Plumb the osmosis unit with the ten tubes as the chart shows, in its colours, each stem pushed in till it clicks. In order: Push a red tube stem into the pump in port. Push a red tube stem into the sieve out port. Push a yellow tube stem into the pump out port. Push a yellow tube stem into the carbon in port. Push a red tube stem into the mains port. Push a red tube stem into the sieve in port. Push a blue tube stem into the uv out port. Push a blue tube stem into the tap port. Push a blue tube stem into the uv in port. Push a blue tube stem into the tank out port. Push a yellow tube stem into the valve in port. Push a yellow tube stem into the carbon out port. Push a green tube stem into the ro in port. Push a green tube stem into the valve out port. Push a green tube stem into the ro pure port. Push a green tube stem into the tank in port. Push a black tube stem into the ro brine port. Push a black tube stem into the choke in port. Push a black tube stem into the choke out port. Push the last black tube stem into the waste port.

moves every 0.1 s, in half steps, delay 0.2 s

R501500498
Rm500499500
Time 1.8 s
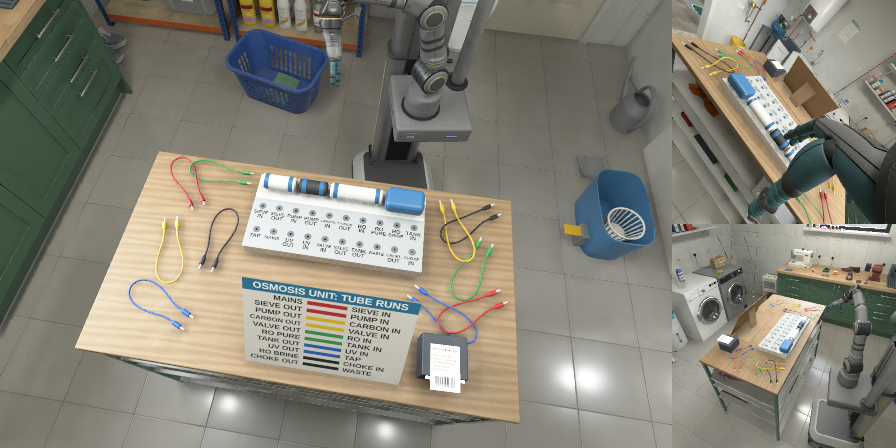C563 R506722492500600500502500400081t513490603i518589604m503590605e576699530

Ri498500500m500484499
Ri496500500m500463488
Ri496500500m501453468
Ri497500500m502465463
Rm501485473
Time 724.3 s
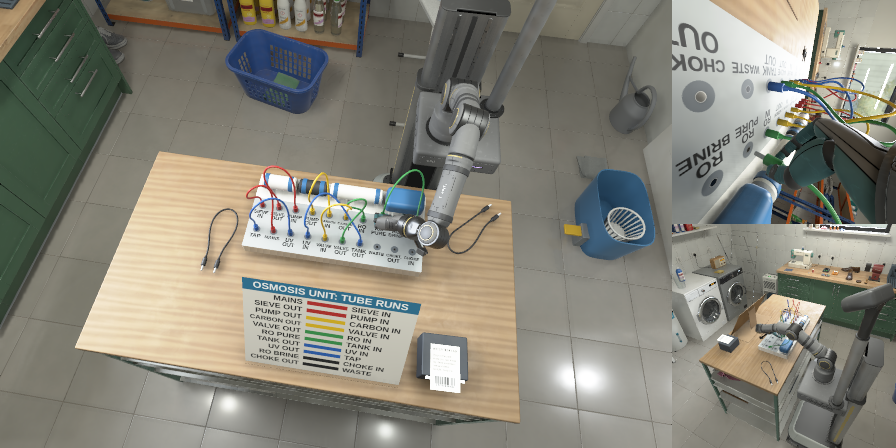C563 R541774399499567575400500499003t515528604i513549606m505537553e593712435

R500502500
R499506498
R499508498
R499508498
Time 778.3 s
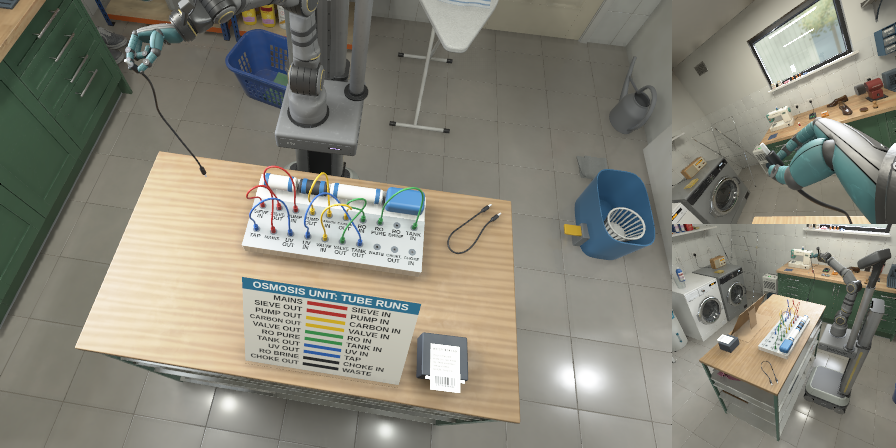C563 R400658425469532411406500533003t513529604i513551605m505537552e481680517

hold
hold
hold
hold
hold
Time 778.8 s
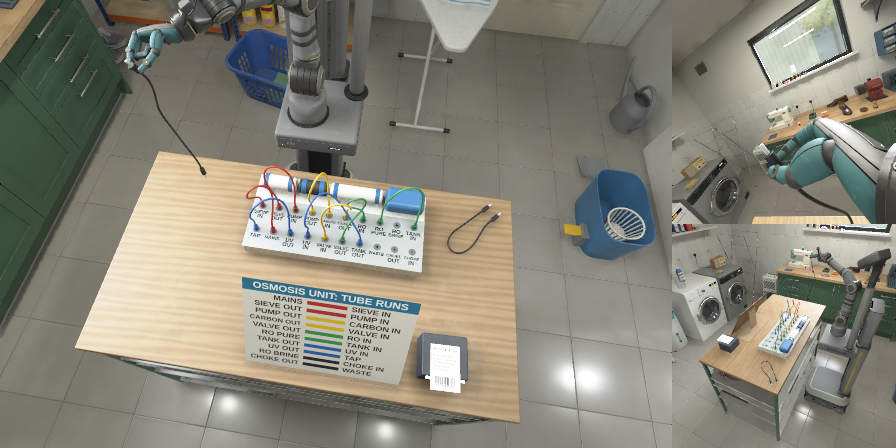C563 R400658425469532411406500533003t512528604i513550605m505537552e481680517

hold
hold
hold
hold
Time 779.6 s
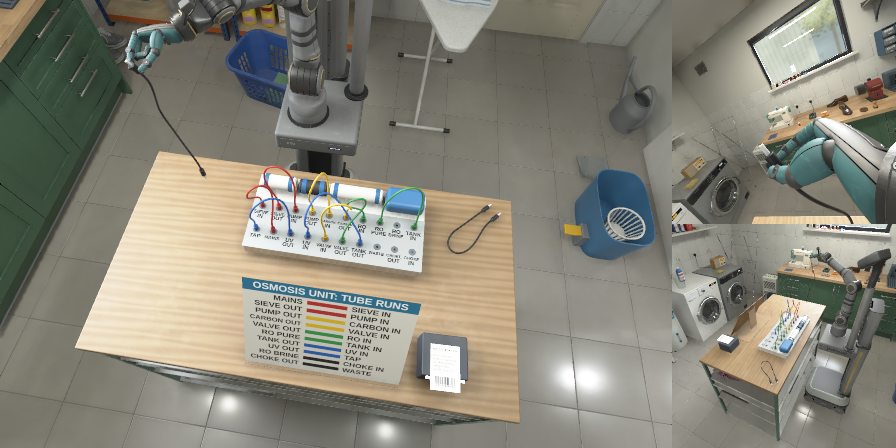C563 R400658425469532411406500533003t512528605i513550605m505537552e481680517

hold
hold
hold
hold
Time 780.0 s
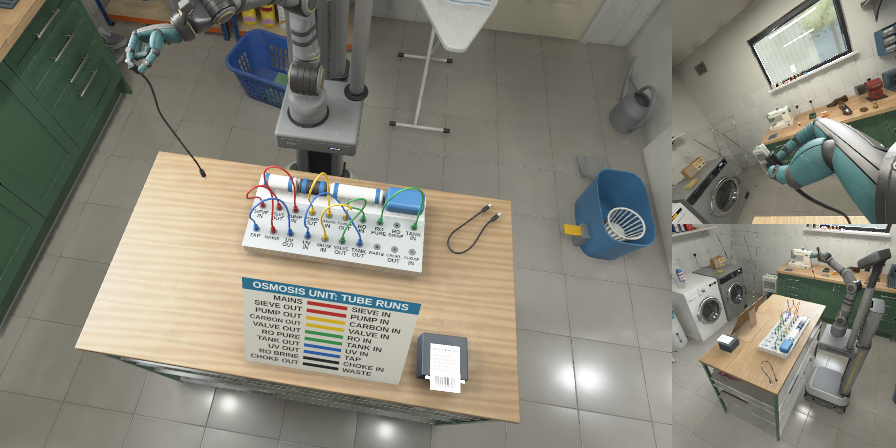C563 R400658425469532411406500533003t512528605i513550605m505537552e481680517

hold
hold
hold
hold
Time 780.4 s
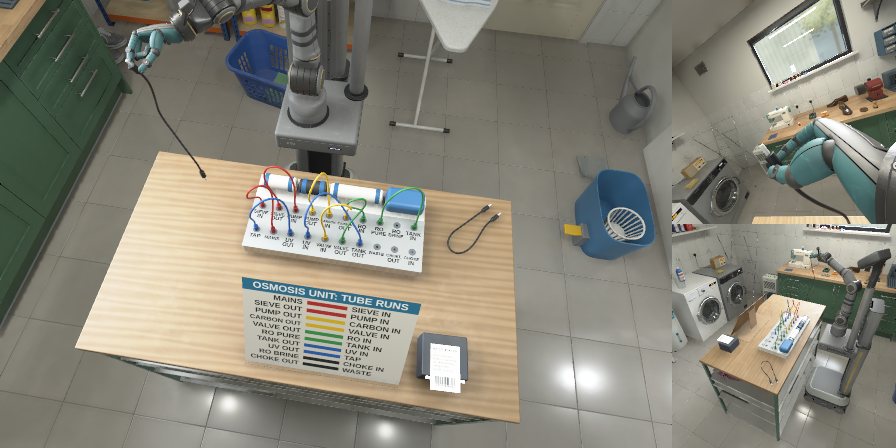C563 R400658425469532411406500533003t512528605i513550605m505537552e481680517

hold
hold
hold
hold
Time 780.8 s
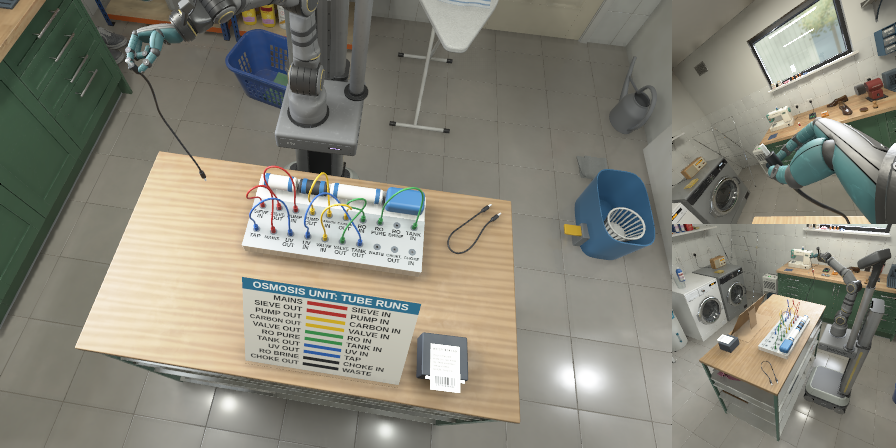C563 R400658425469532411406500533003t512528605i513550605m505537552e481680517

hold
Rt502510497i501492498
hold
hold
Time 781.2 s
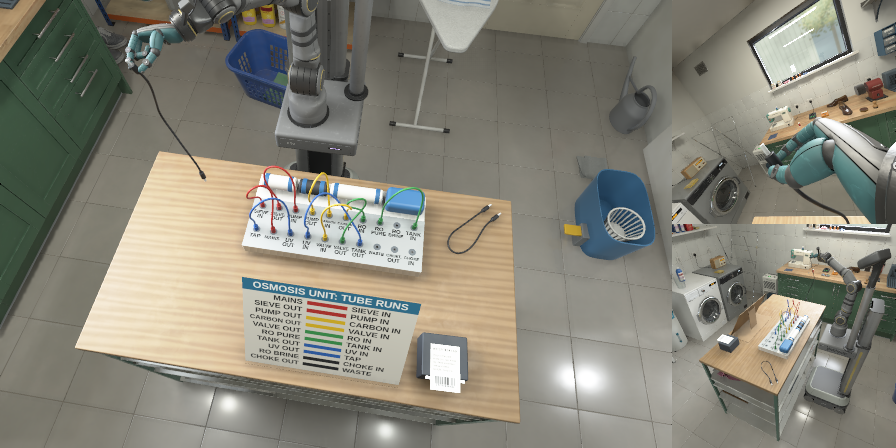C563 R400658425469532411406500533003t512528605i513550605m505537552e481680517

Rt503511497i502490497
hold
hold
hold
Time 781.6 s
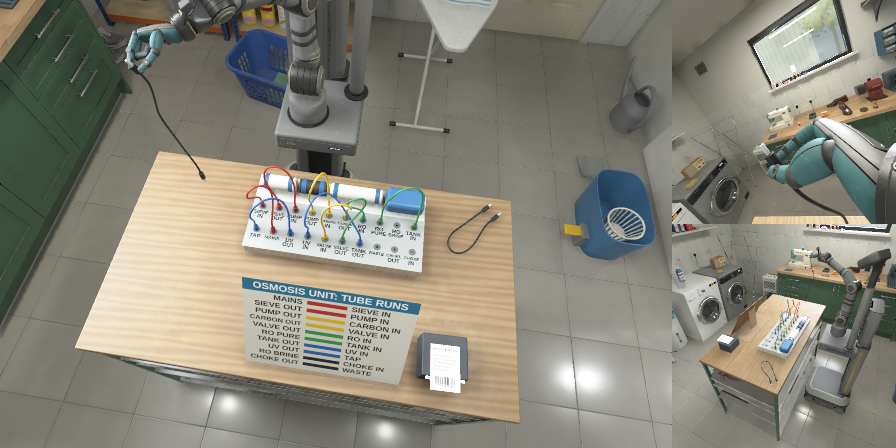C563 R400658425469532411406500533002t513529604i513551605m505537552e481680517

hold
hold
hold
hold
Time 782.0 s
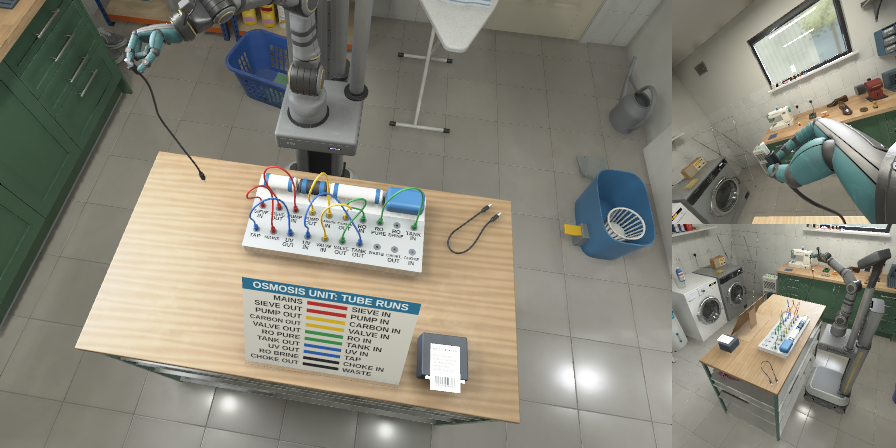C563 R400658425469532411406500533002t513529605i514551605m505537552e481680517

hold
hold
hold
hold
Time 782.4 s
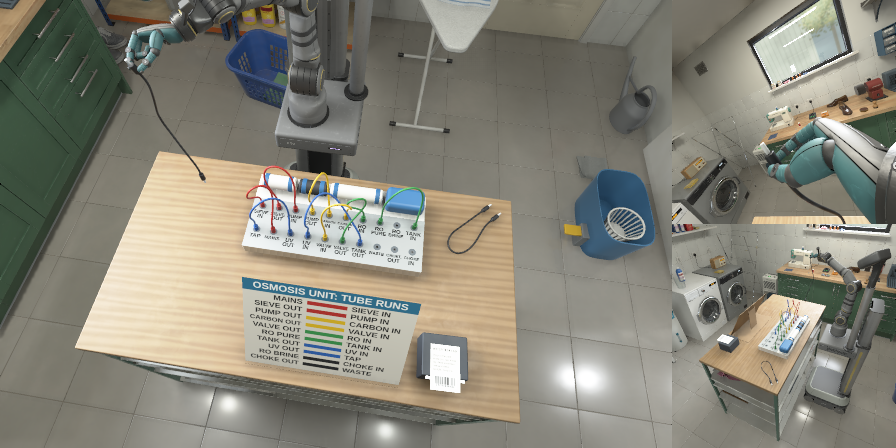C563 R400658425469532411406500533002t513529605i514551605m505537552e481680517

hold
hold
hold
hold
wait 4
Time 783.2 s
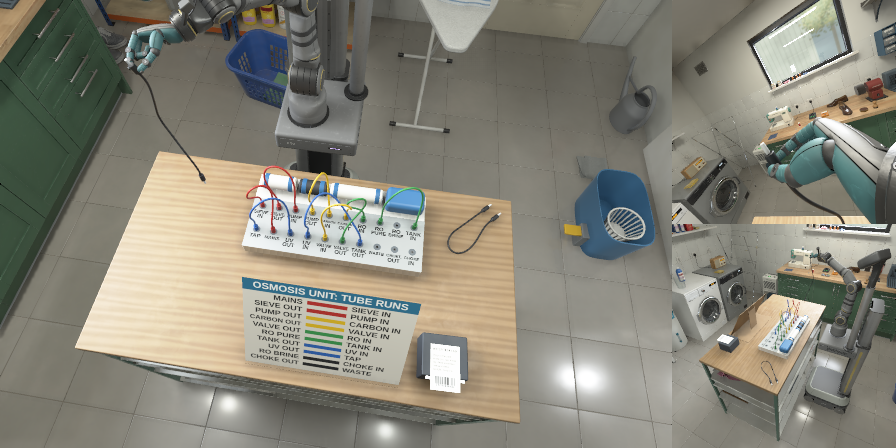C563 R400658425469532411406500533002t513529605i514550605m505537552e481680517

hold
hold
hold
hold
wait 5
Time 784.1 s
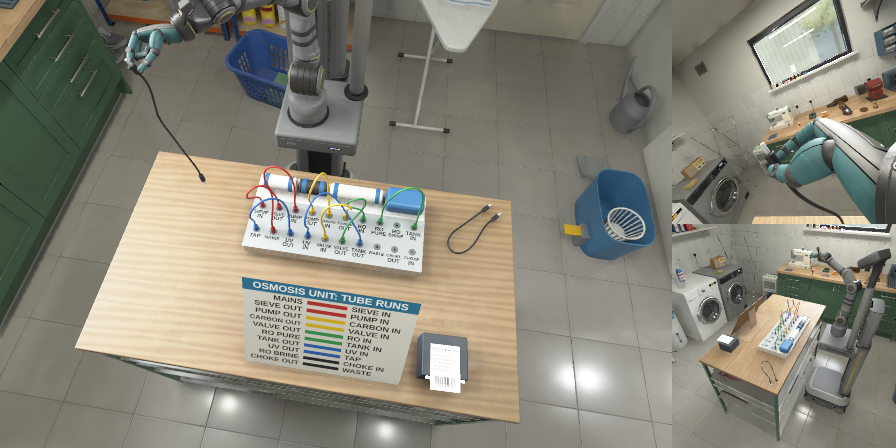C563 R400658425469532411406500533002t513529605i514550605m505537552e481680517

hold
hold
hold
hold
hold
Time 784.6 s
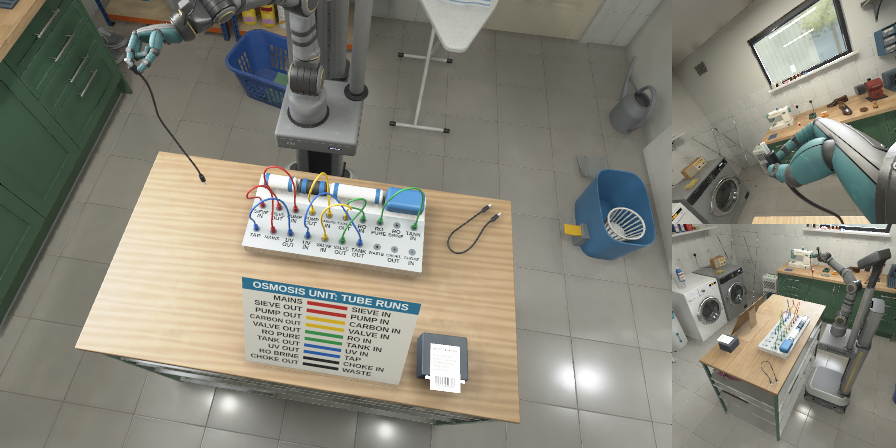C563 R400658425469532411406500533001t513530605i514550605m505537552e481680517

hold
Rt500508497
Rt499506498i500495498m500500501
Rt498496502i498504502m500499508
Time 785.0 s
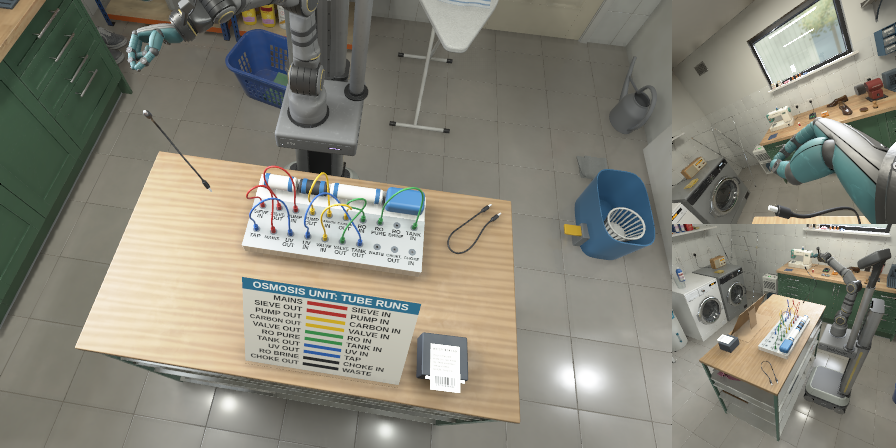C563 R400658425469532411406500533000t514535603i515544604m505537552e481680517

Rt499500502i499501502m500499510
Rt499501501i500499501
Rm500500502
R498512493504498499500t500492500i499506500m500500501
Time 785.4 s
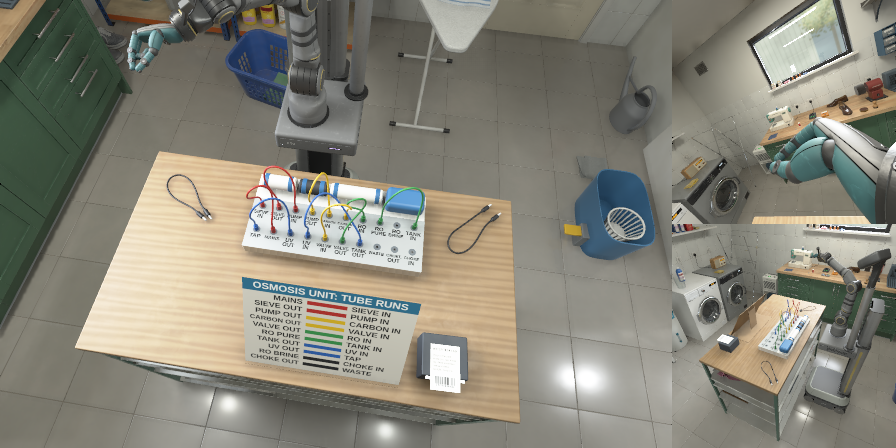C563 R400658425469532411406500533000t513534605i514546606m505536561e481680517

R496532484513496498500t500486500i499513500
R493560473526492495500t500485500i499514500
R489584466536488491500
R488602461543482489500i500504500
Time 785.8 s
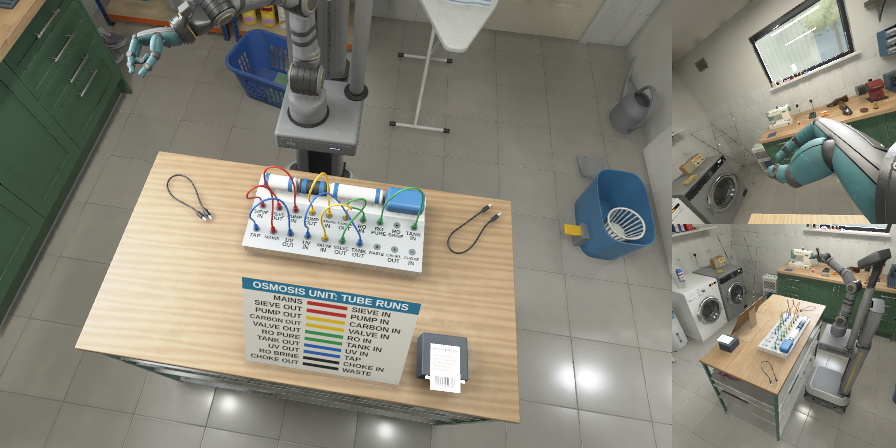C563 R400662423471538412405499531010t513524605i513556605m505536562e480680515

R488612463545480488500
R491616466545476488500
R492618471544474485500
R493620475540472484500
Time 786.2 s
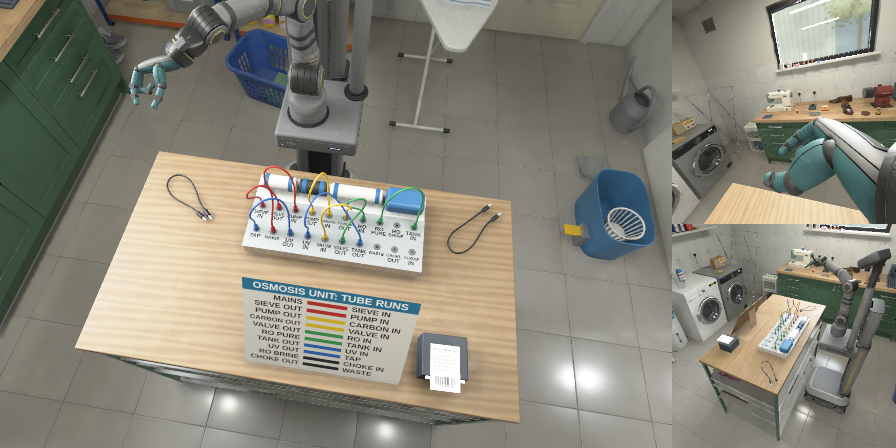C563 R398682417484562423402499519017t512519605i513560605m505536562e478679509

R492620477538470484500
R493622481535468481500
R496622484533464480500
R496624491527462479500
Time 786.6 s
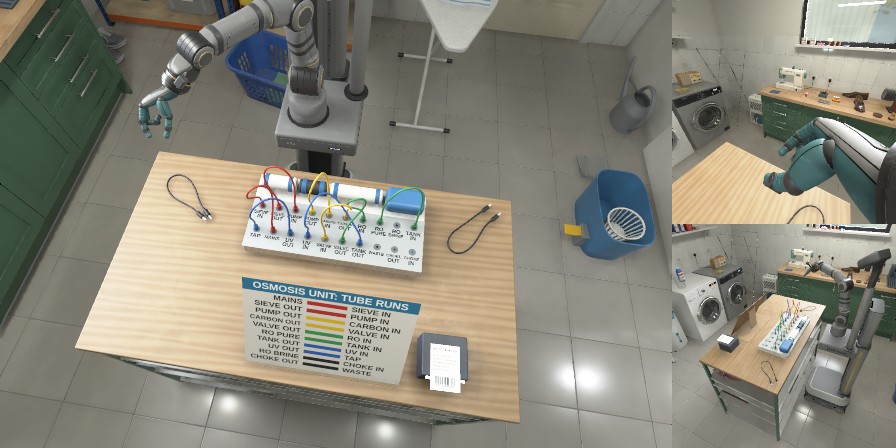C563 R398704414504579439400506502017t512519605i513560605m505536562e476680500

R498624493523458477500
R497624497517454476500
R499626498511452476500
R495626503501450475500
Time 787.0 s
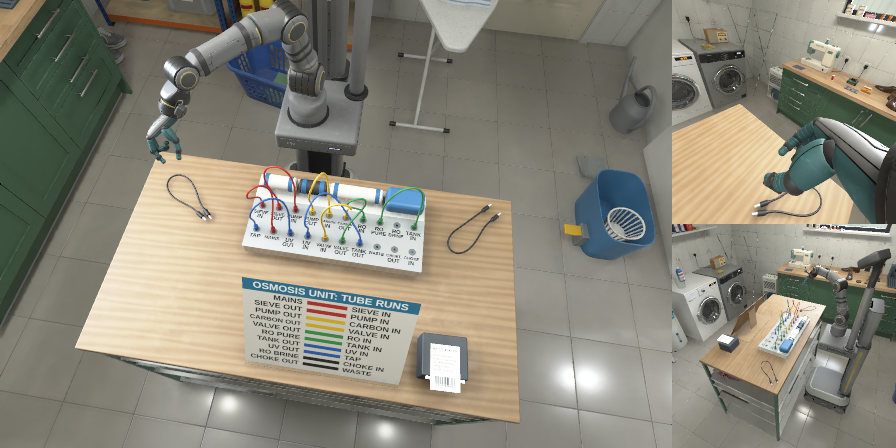C563 R399726413528585455404521479017t512519605i513560605m505536562e471683491

R494626507490448476500
R487620511477450479500
R480614513465452486500
R470602517454462493500
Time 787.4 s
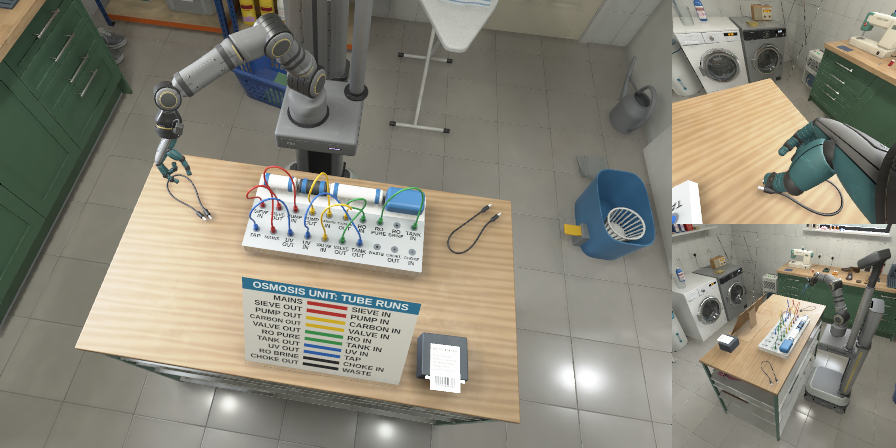C563 R398748414552578465419532450017t512519605i513560605m505536562e460688484

R459592520446470501500
R454584524446484508500
R451582526451494513500
R463582521463500512500
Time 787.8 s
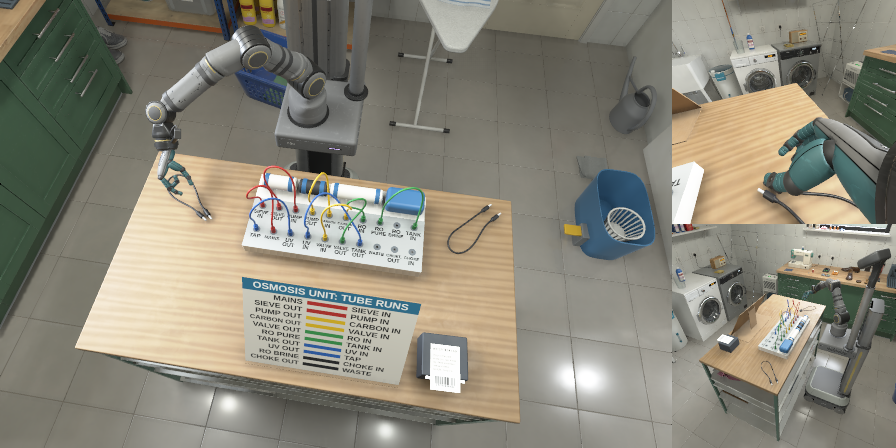C563 R392765417561565455432515428017t512519605i513560605m505536562e445697485

R478584510e455550496
R493576502
R501562498
R502540499
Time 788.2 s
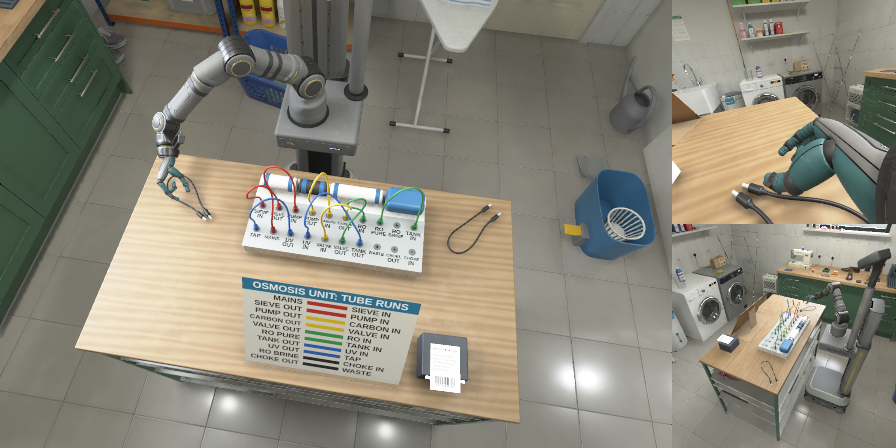C563 R387779419558560445432500427017t512519605i513560605m505536562e436706485

hold
R500506500
hold
hold
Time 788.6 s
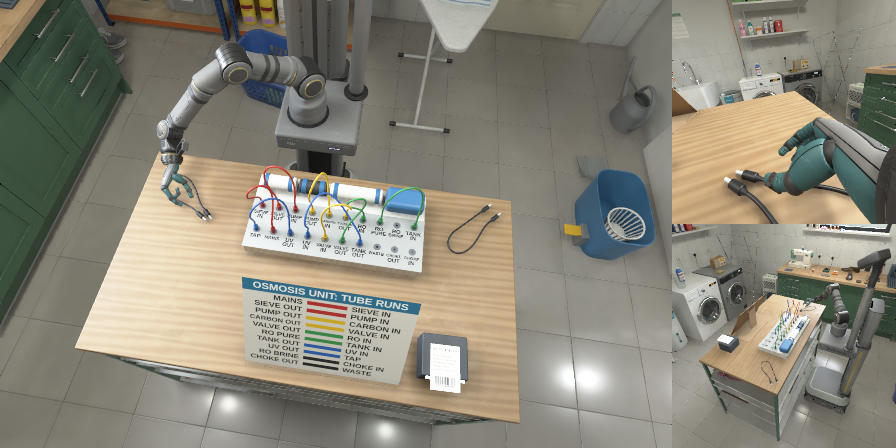C563 R387785419558560445432500427017t512519605i513560605m505536562e434709484

hold
hold
hold
R502498501
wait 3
R512514472495498495500
R525528447491494489500
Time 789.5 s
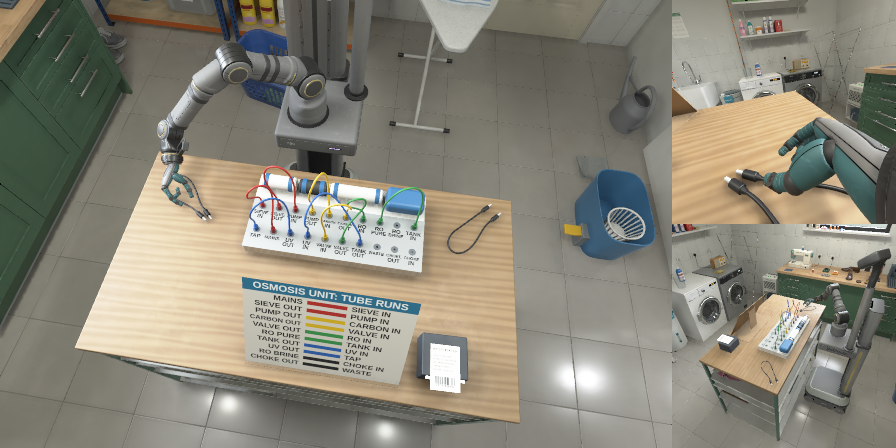C563 R387785419558560445431500427017t512519605i513560605m505536562e434709484

R533540441491494489500
R533536455
R524524476499500498500
R516512486
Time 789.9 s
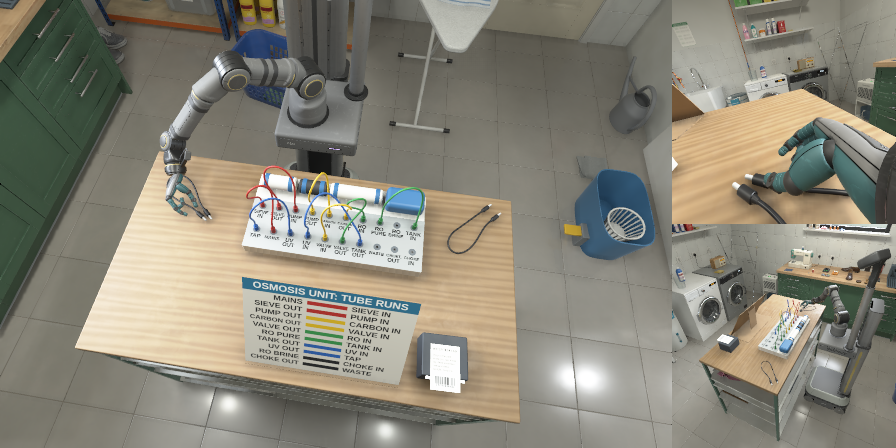C563 R392790411563555444434500425017t512519605i513560605m505536562e432714481

R506508493
R504506499
R505508504
R510510509
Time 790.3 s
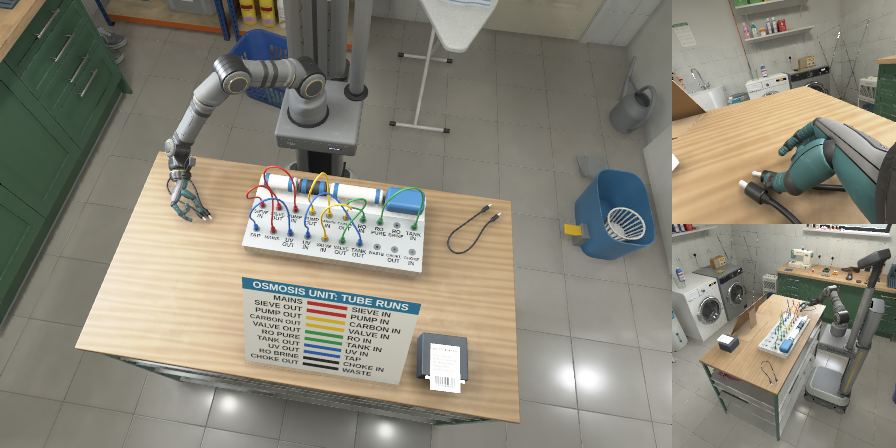C563 R394792409563554444434500425017t513519605i513560605m505536562e432715480

R511514512
R513514512
R508510509
hold
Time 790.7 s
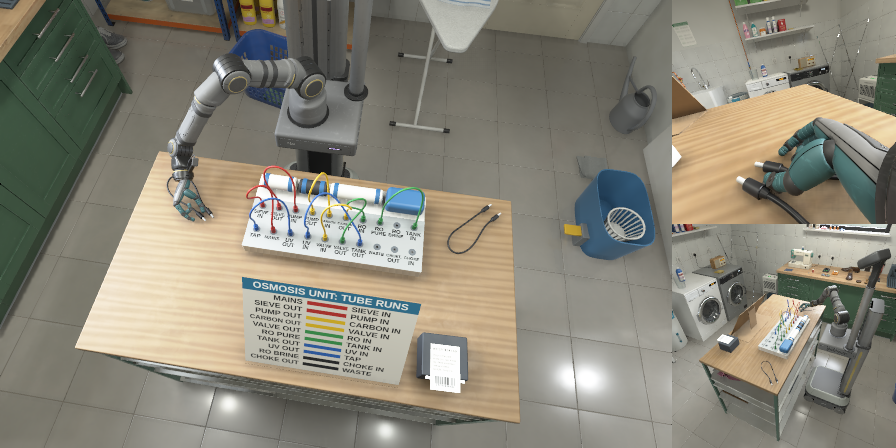C563 R396794411563554444433500425017t513519605i513560605m505536562e432715481

hold
hold
Rt499505500i500495500
hold
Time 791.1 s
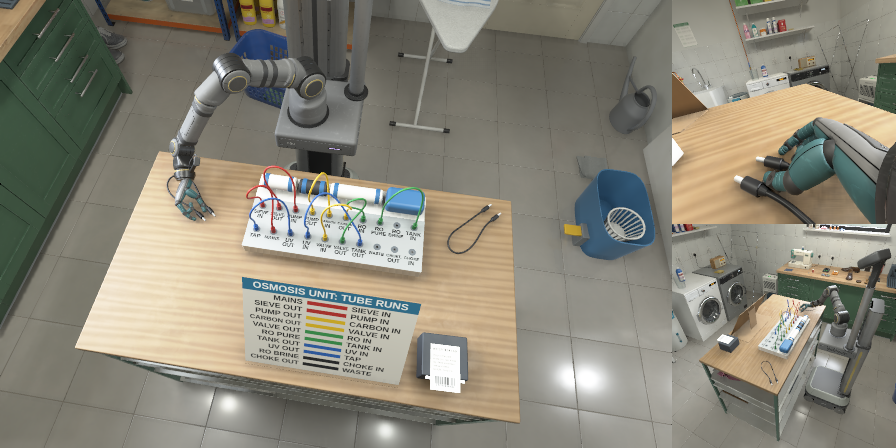C563 R396794412563554444433500425016t514520605i513561606m505536562e432715481

Rt499506500i500494500
Rt499505500i500493500
Rt498505500
Rt499505499i500492499
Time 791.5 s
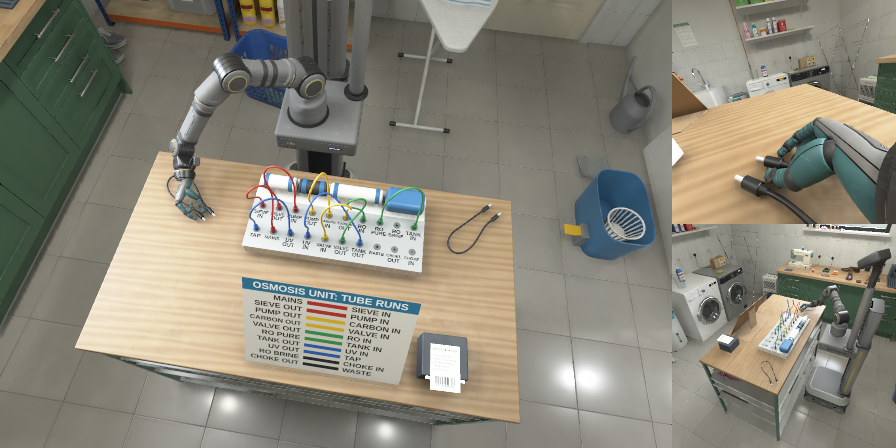C563 R396794412563554444433500425009t514525605i514557606m505536562e432715481

Rt499506499i500492499
Ri500493500
Rt499505499i500494498
Rt500515495i502484494m500500498
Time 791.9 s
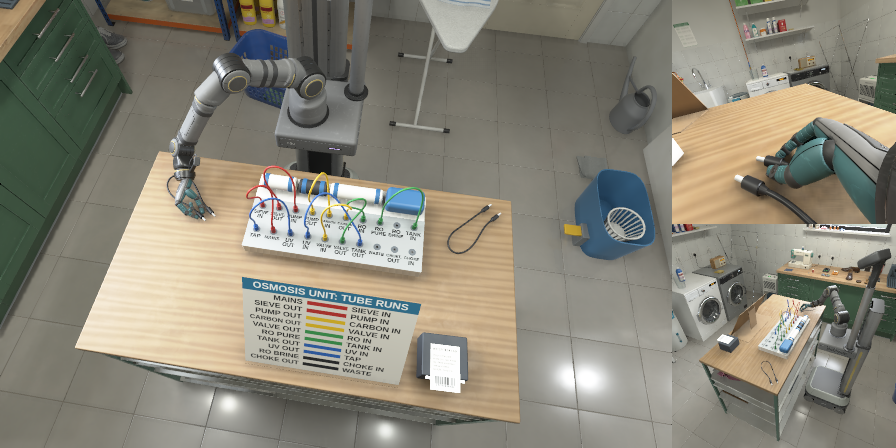C563 R396794412563554444433500425003t514528605i514551607m505536562e432715481

Rt501524491i504476489m500500497
Rt501525489i504475488
Rm500500497
hold
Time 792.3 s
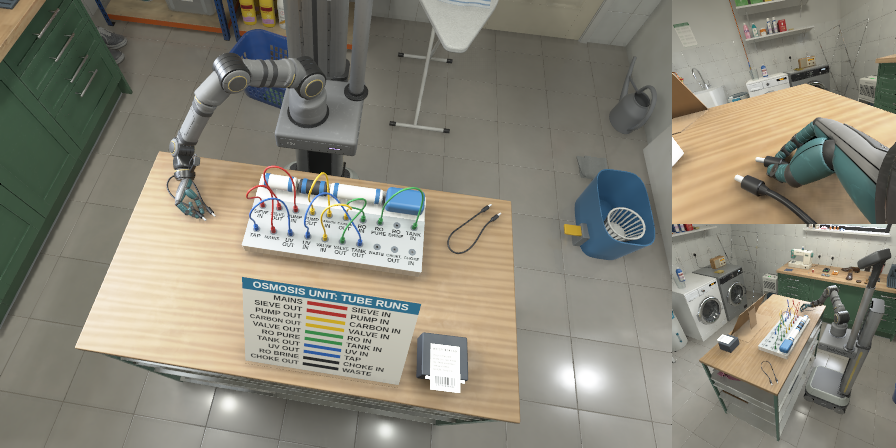C563 R396794412563554444433500425001t514529605i513550606m506536560e432714481

Rm500500497
hold
hold
R500488500497502497500m500500497
R499470502493504494500
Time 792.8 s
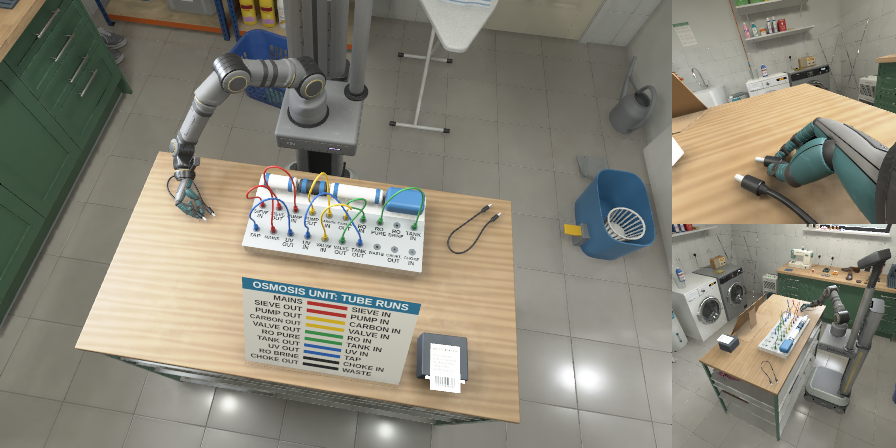C563 R397794412563554444433500425001t514530604i514550606m506536556e432715481

R496444505489506488500t501520492i503478491
R496424507483508485500t502514495i501484494m500501498
R495406509481510480500t503511497i501487496m500501499
R495396511477512477500m500501499
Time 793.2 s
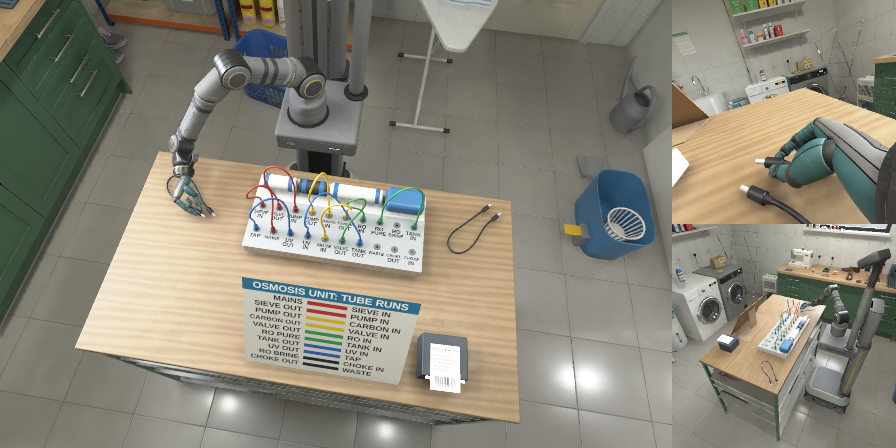C563 R396786412564547439431500428001t512530604i513550606m506537553e433711483

R497388512479510479500
R499388512480510482500t502513496
R501386513483508485500
R501386513485510487500t502514495i502486495
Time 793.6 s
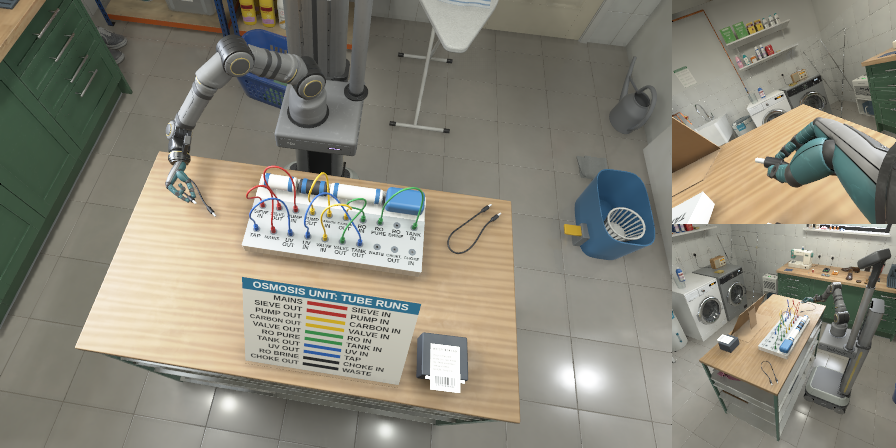C563 R395767414564531430426500432002t513529605i513550606m506538552e437703489

R501386513486508490500t502513496i502487496
R502386513486508490500i502487495
R502386513486508490500
R504386514487508488500
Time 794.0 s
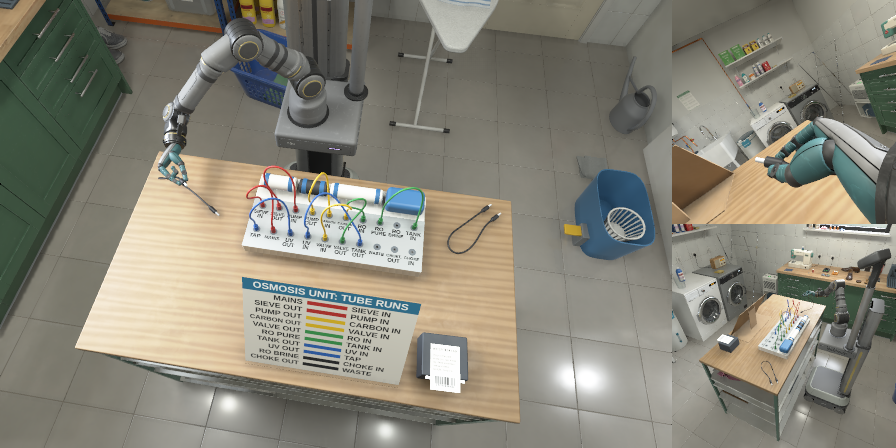C563 R395746416562520424423499437002t513529605i513550606m506538552e445694494

R505386512486508490500
R505386512488508490500t502514495i502486495
R506386514490510493500t502513496i502487496
R506384514493508494500t502515495i502485495
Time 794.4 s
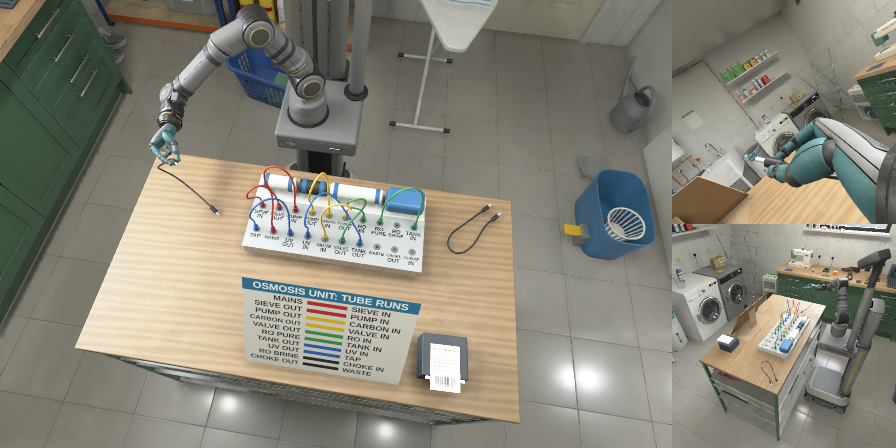C563 R396726419559510420419500441002t513529605i513550606m506538552e454687498

R508384515497508497500t502514495i502486495
R509384513500508500500t502516494i503484493
R511384513502508501500t503519493i504482492
R513384514502508501500t503517494i503484494
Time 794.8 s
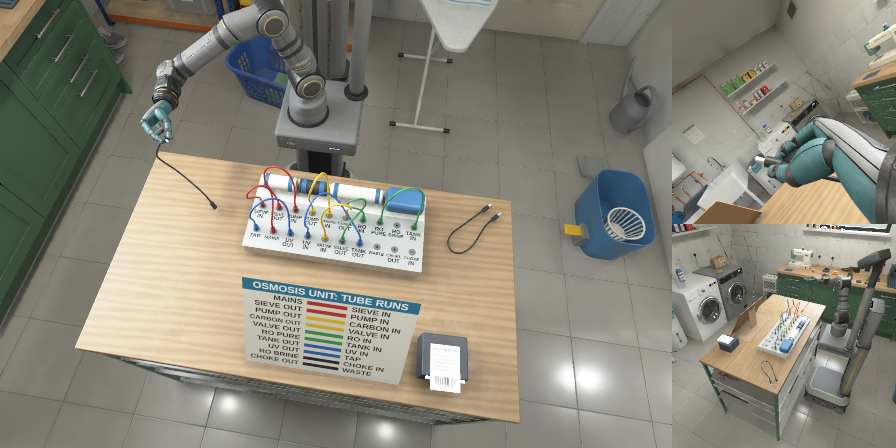C563 R397705422555506416416500445002t513529605i513550606m506538552e464683502

R513384514502508501500t503518493i500482493
R513384514501508502500t505520492i497480491
R511384513501508502500t506522491i502477490
R511384513501508502500t506524490i504475489
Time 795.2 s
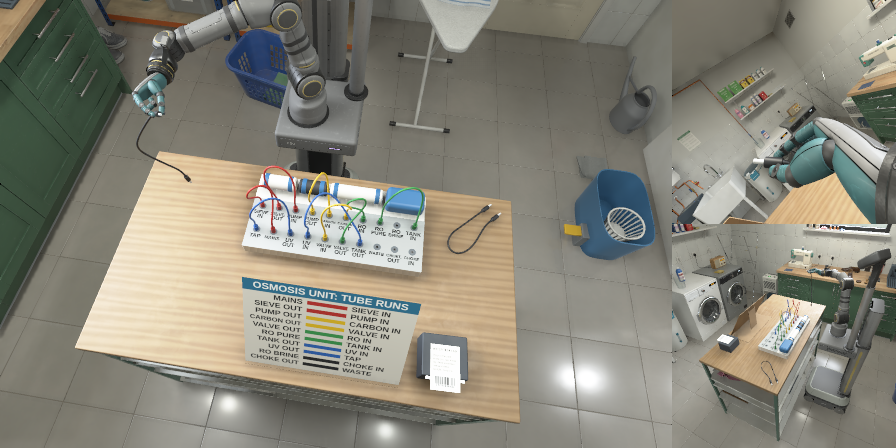C563 R399685424550508414414501449001t512530605i514550606m506538552e471680505

R511384513502508501500i505476489
R513386514502508501500
R511398513502506501500t503524489
R509412511499506502500
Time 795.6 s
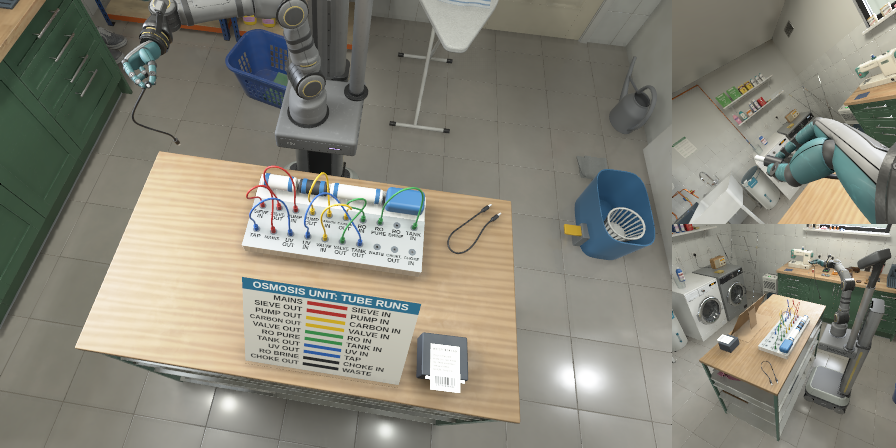C563 R401664427546510412412501453001t515530605i513550606m506538552e474680506

R506432508
R505450505500504500500
R501472502
R500486500t500521492i504478491
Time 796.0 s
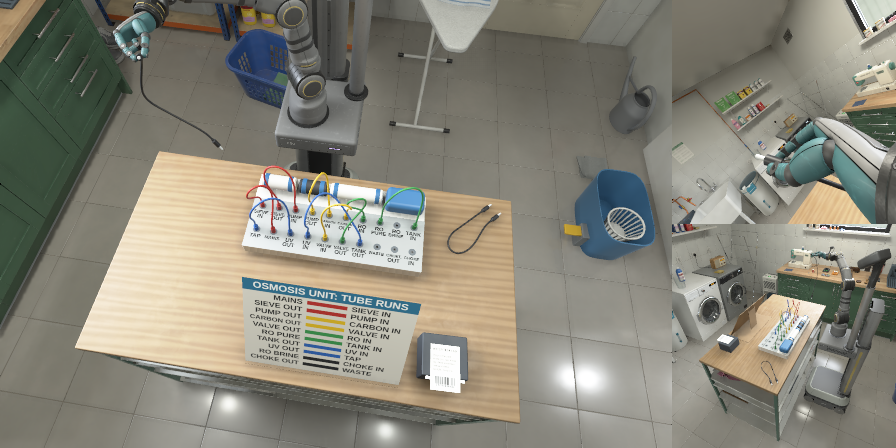C563 R403651429544510411410500456001t515530605i513550606m506538552e473680506

Rt500514495i503485494
Rt499511496i502487495
Rt500512496
hold
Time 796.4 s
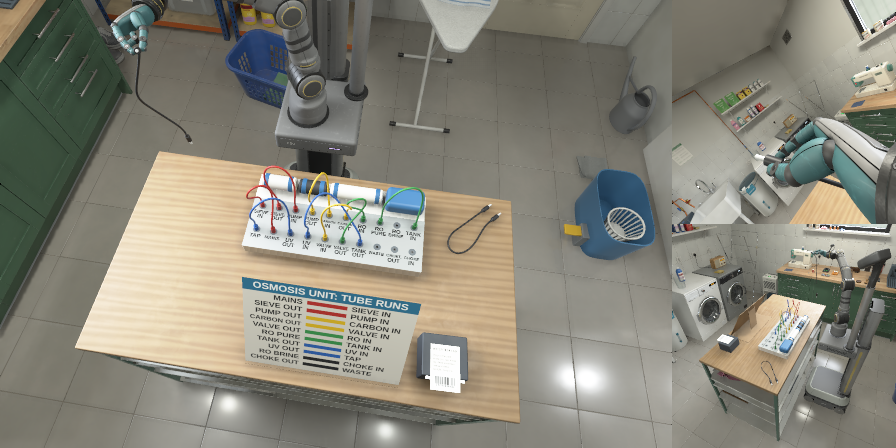C563 R403649429543510411410500456002t515529605i513550606m506538552e473680506

hold
R499500498
hold
R499502496
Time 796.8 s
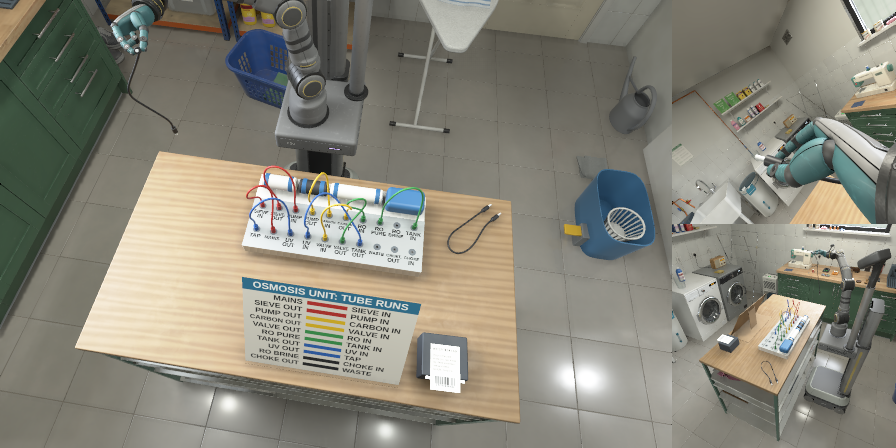C563 R403649429543510410410500456002t514529605i513550606m506538552e473680506

hold
hold
hold
hold
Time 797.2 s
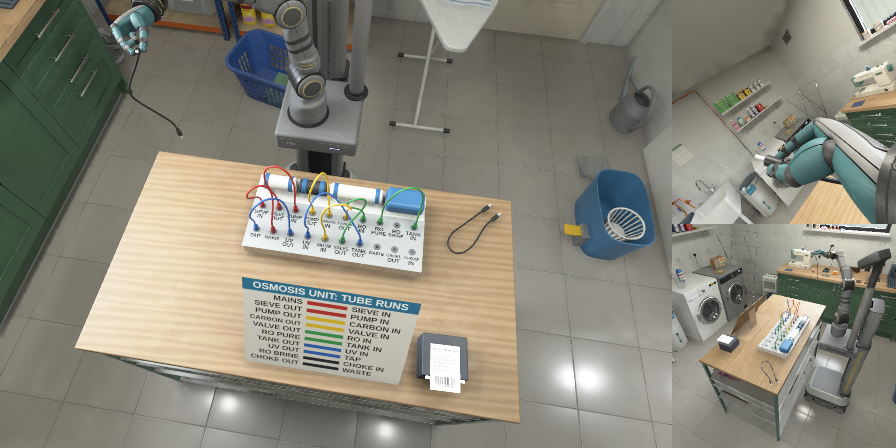C563 R403650429543510410410500456002t514529605i513550606m506538552e473680506

hold
hold
hold
hold
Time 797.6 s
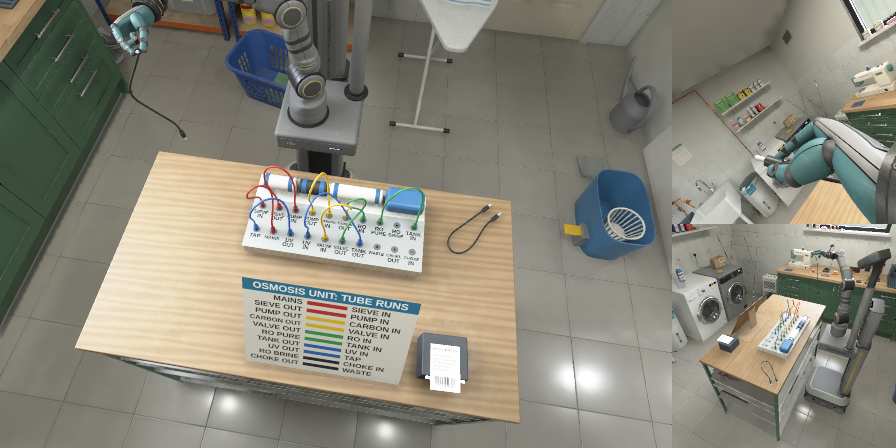C563 R403650429543510410410500456002t514529605i513550606m506538552e473680506

hold
hold
hold
hold
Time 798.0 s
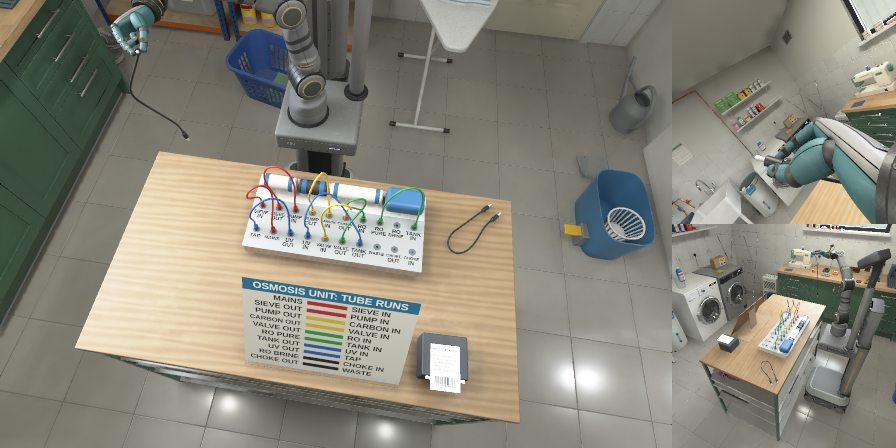C563 R403650429543510411410500456002t514529605i513550606m506538552e473680506

hold
hold
hold
hold
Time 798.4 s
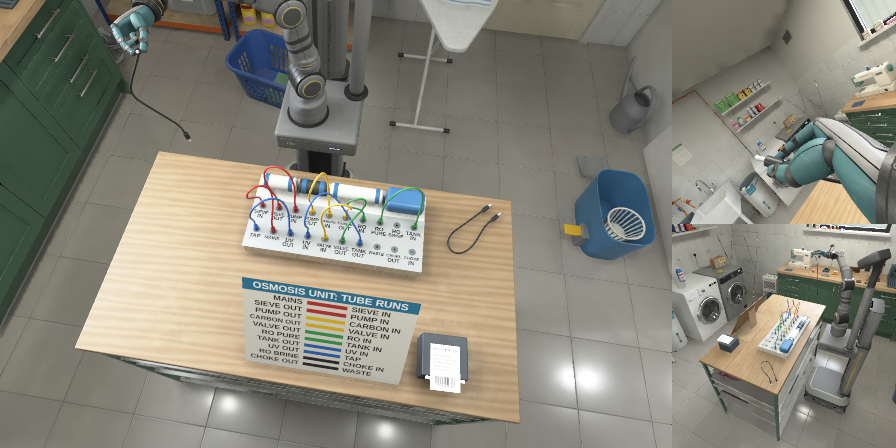C563 R403650429543510411410500456002t514529605i513550606m506538552e473680506

hold
hold
hold
hold
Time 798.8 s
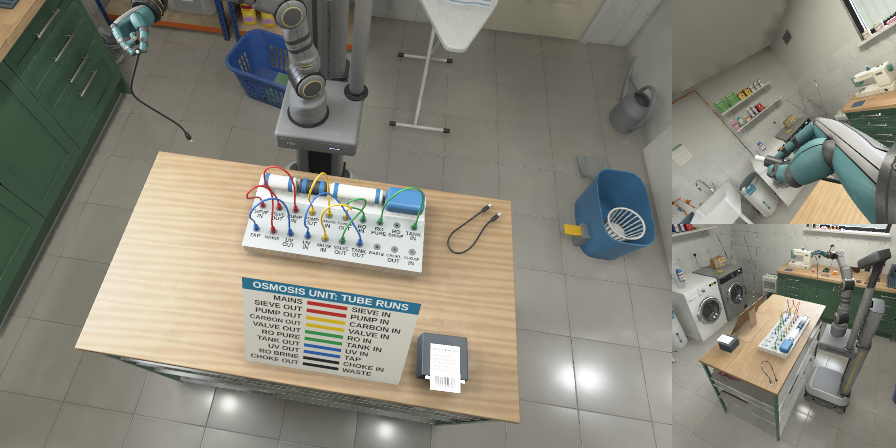C563 R403650429543510411410500456002t513529605i513550606m506538552e473680506

hold
B500502500
B500509500
B500518500
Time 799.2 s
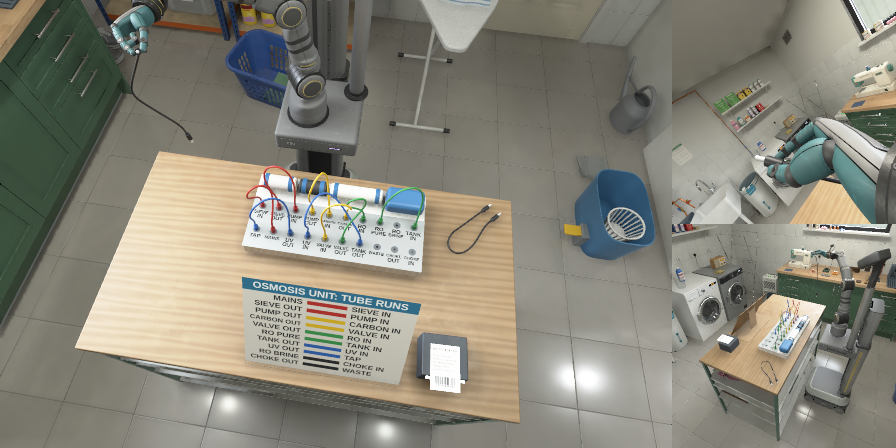C563 R403650429543510411410500456002t513529605i513550606m506538552e473680506

R505498497 B500527500
B500536500
B500544500
B500551500
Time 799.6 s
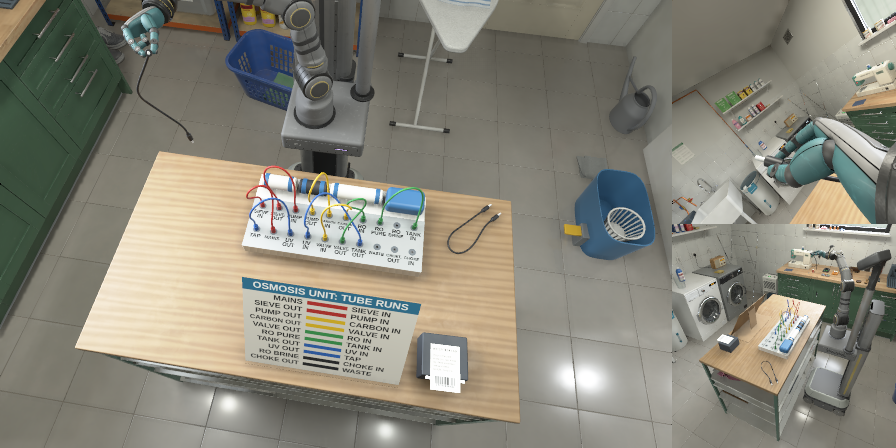C563 R412650427543510411410500456002t513529605i513550606m506538552e483680504

B500557500
B500564500
B500569500
B500573500
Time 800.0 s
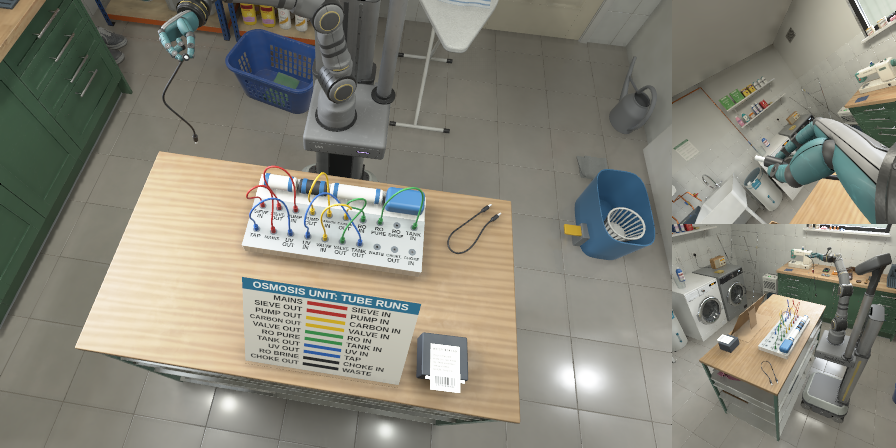C563 R433650424543510411410500456002t513529605i513550606m506538552e504680501

B500575500
B500577500
B501578499
B501578499
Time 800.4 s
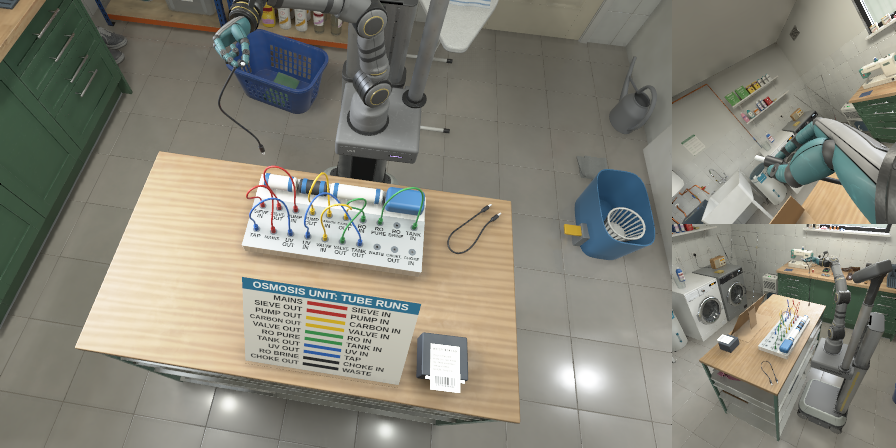C563 R463650420543510411410500456002t513529605i513550606m506538552e534680497

B500576500
B499574500
B500570500
B500566500
